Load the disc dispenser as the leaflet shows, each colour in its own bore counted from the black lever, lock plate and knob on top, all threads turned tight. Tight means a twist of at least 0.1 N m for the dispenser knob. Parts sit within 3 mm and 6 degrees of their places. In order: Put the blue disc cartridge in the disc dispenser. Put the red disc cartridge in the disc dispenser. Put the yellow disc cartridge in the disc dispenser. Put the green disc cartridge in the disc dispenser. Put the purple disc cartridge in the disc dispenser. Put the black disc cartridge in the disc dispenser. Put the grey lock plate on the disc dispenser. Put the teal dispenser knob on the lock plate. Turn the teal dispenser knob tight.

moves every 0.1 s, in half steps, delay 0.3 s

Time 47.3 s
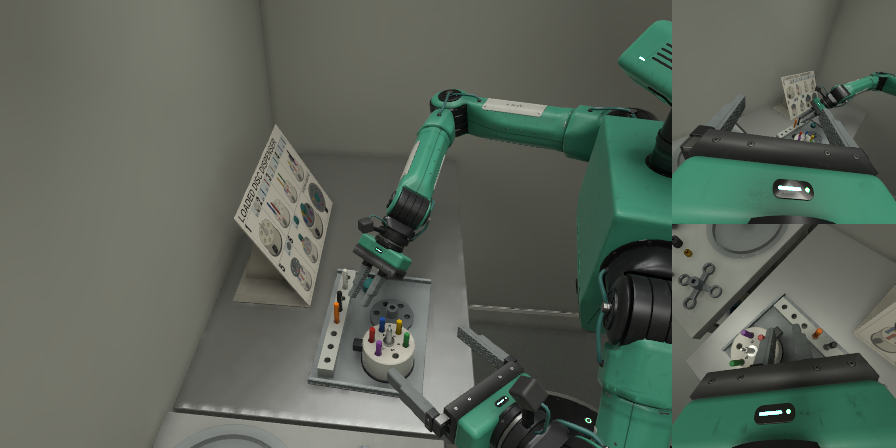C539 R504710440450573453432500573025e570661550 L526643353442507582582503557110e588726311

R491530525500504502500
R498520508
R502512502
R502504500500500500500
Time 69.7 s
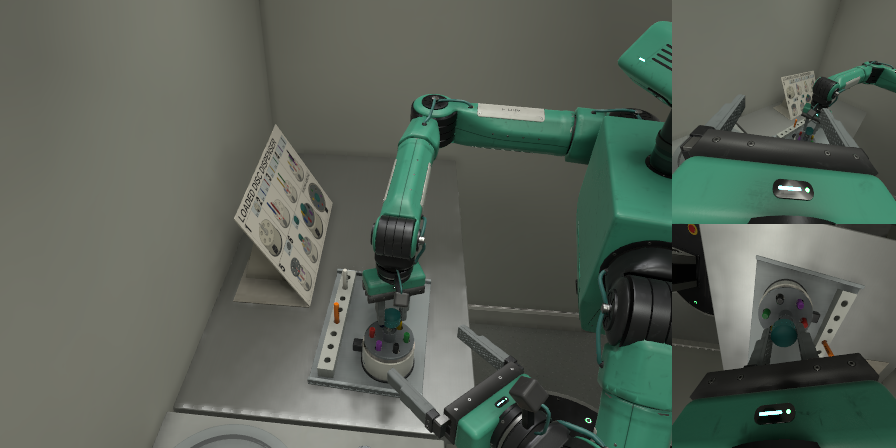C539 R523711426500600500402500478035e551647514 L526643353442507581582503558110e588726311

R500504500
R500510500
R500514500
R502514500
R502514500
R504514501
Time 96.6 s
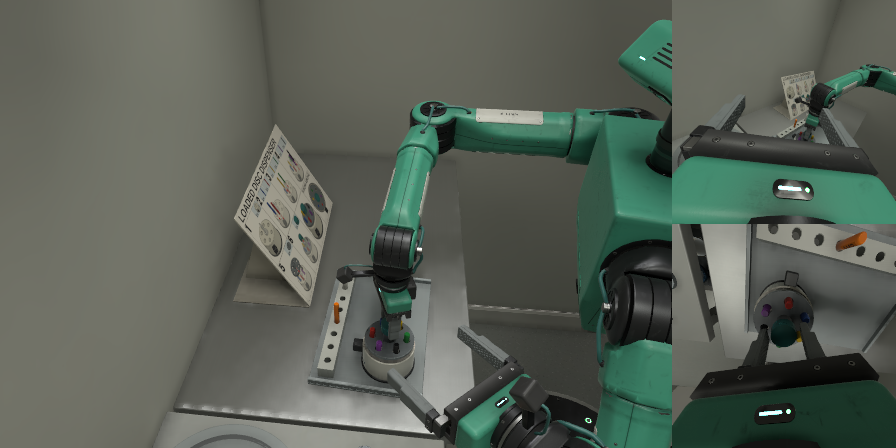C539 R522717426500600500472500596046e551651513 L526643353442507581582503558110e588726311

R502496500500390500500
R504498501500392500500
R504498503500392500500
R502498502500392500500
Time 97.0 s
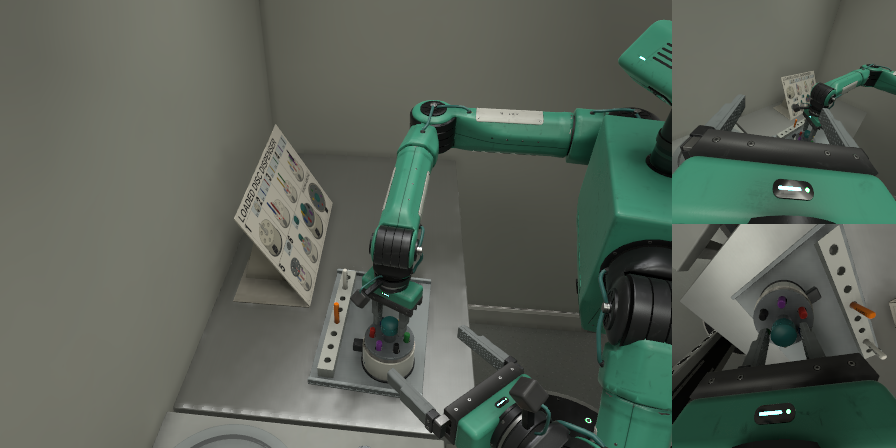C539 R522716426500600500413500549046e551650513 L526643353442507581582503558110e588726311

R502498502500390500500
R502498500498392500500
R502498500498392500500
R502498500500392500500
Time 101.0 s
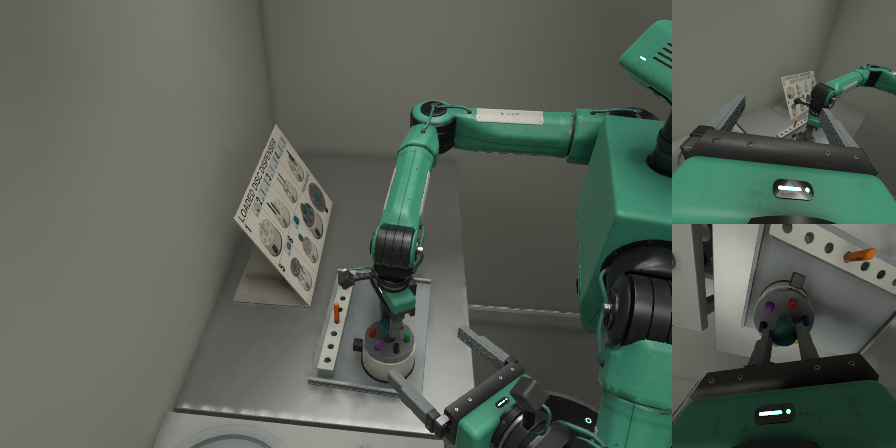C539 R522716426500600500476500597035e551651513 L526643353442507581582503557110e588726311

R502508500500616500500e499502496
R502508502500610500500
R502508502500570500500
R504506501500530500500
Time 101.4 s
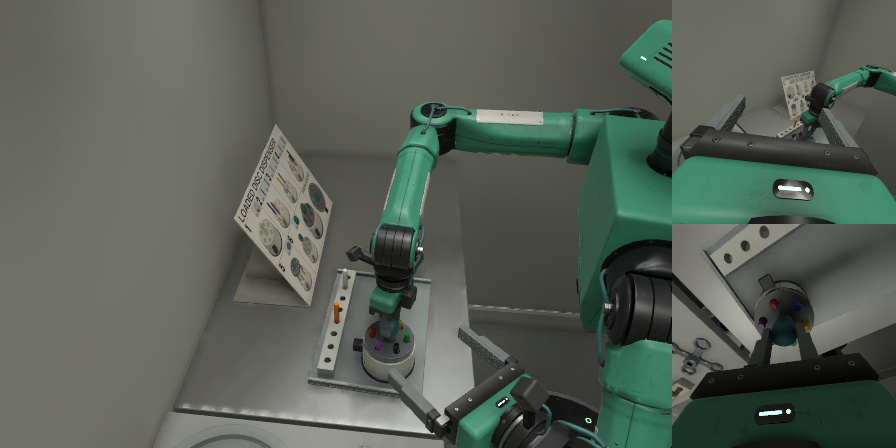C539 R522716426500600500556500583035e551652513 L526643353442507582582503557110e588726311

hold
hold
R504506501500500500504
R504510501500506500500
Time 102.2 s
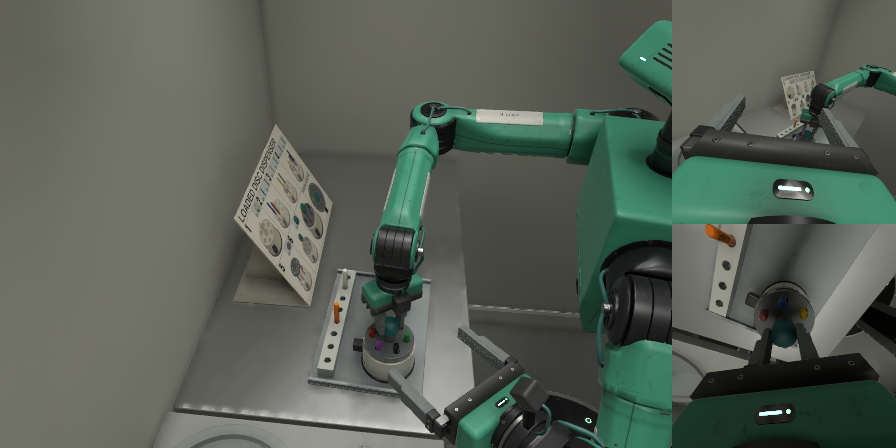C539 R522717426499600500591501541035e551651513 L526643353442507581582503558110e588726311

hold
hold
R504508503502502500515
hold
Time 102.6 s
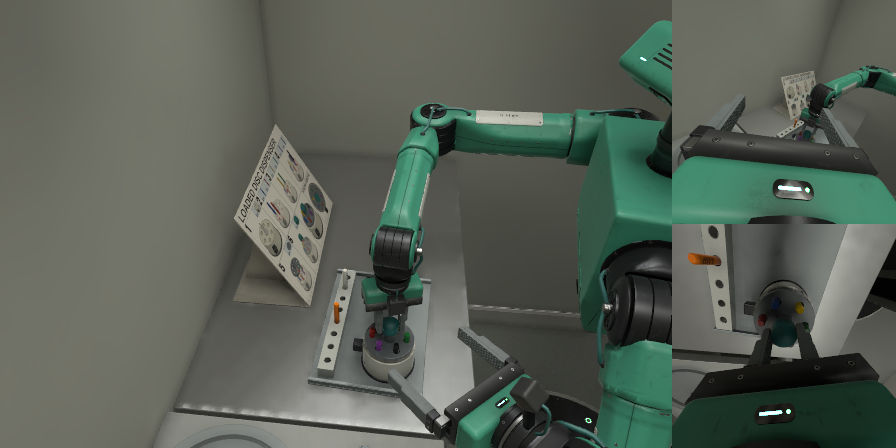C539 R522717425500600499599500517035e551652513 L526643353442507581582503558110e588726311

hold
hold
R502494500500500502520
R502484500
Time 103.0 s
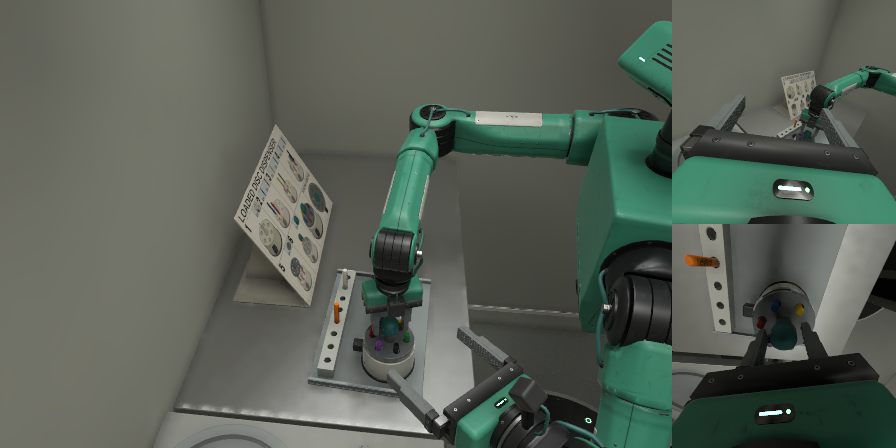C539 R522719426500600500599500516050e551653513 L526643353442507582582503557110e588726311

R502468502
R505440503
R513418507
R531406517
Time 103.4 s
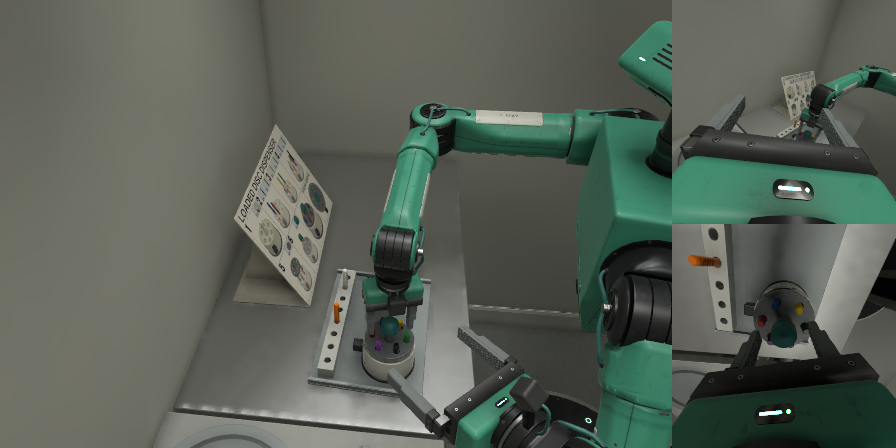C539 R522717425499600500599501516070e551652513 L526643353442507581582503558110e588726311

R550410527
R554424527
R548442524
R535464517500500498500
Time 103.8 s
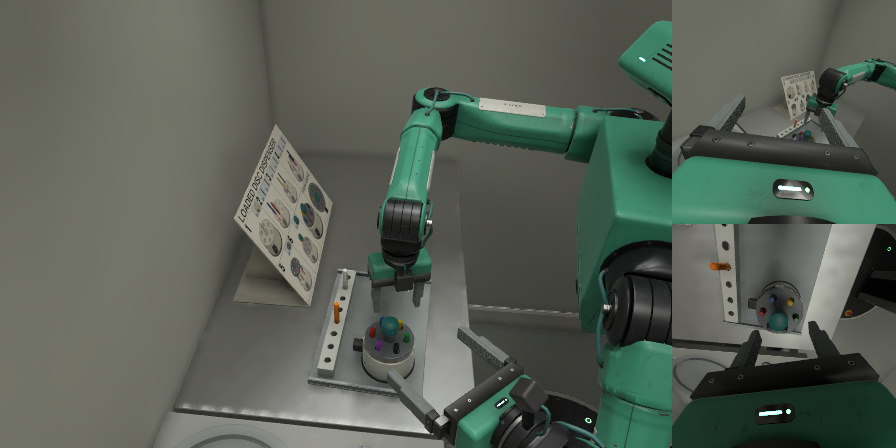C539 R526700428499600500599501516070e552644516 L526643353442507582582503557110e588726311

R522478511
R511488504
R507492504
hold
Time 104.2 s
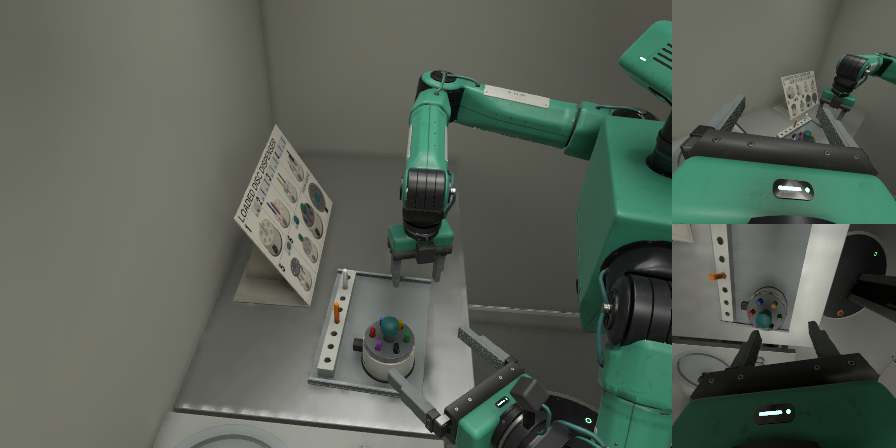C539 R535690432500600500599500516070e554637522 L526643353442507582582503557110e588726311

hold
hold
hold
hold
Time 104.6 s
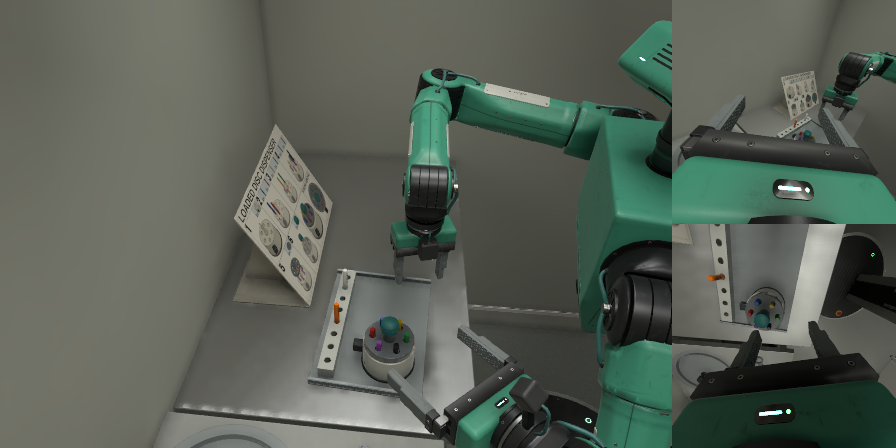C539 R536688432500600500599500516070e555636523 L526643353442507582582503557110e588726311

hold
hold
hold
hold
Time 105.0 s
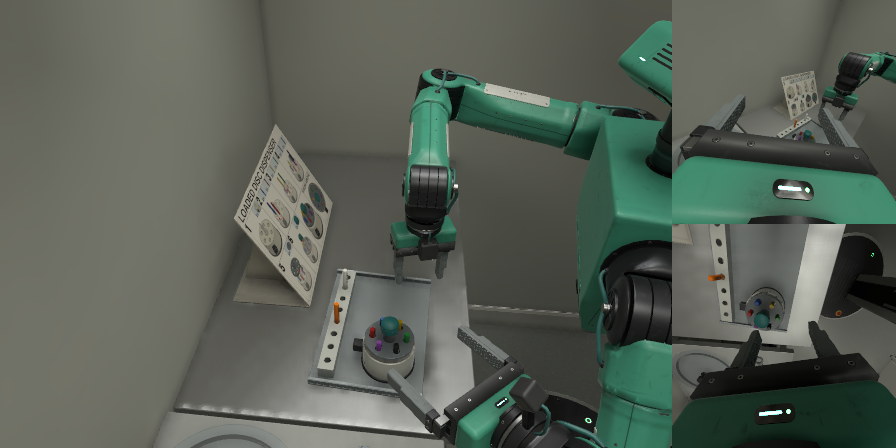C539 R536688432500600500599500516070e555636523 L526643353442507581582503558110e588726311

hold
hold
hold
hold
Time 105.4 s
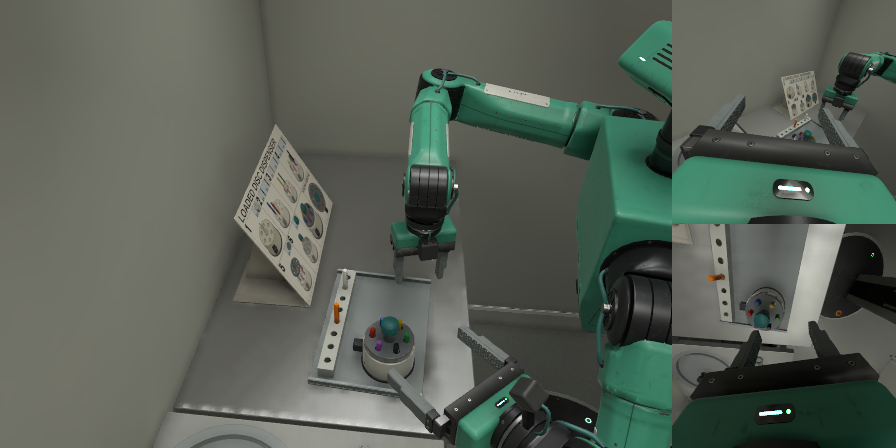C539 R536688432500600500599500516070e555636523 L526643353442507581582503558110e588726311

done
